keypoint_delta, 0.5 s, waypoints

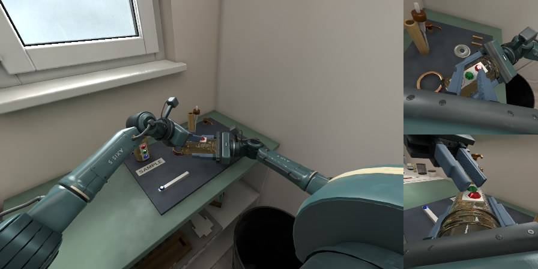R -20 412 492, -100 2 8, 7 -29 95, 65. L -26 363 490, 61 58 54, 66 0 -75, 26. Base. Head -31 36. Camera 501, 0 59 81, 100 0 0

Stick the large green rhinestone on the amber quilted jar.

R500500500501497506500502493 L496492503500498503500498502 B500500500
